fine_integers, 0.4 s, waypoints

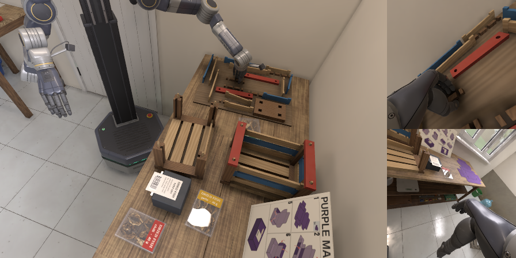R 357 -234 194, 0 0 -100, 100 0 0, 96, tips 15 -12 123, 21 106 124, 4 106 125, -13 107 122, -28 104 102. L 329 645 29, 0 0 -100, 73 -69 0, 25, tips 14 -27 125, 20 -66 125, 3 -67 126, -12 -67 122, -28 -68 109. Base. Camera 1102 -83 826, -54 31 -78, 43 90 6
35707,-23413,19359,-22224,-22183,22,9600,1493,-1203,12306,2112,10565,12424,394,10633,12533,-1255,10668,12163,-2816,10435,10223,32948,64500,2886,28842,12433,40,2485,1450,-2670,12453,2041,-6636,12544,347,-6673,12562,-1191,-6694,12181,-2781,-6835,10946,0,0,0

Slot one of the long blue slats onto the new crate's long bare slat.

35713,-23517,19334,-22229,-22179,1,9600,1492,-1201,12307,2112,10562,12425,393,10631,12533,-1256,10666,12164,-2816,10434,10224,31576,66266,9886,28889,12311,-39,2095,1484,-3109,12353,2128,-6410,12493,447,-6570,12561,-1234,-6492,12183,-2782,-6684,10945,-3,10,0
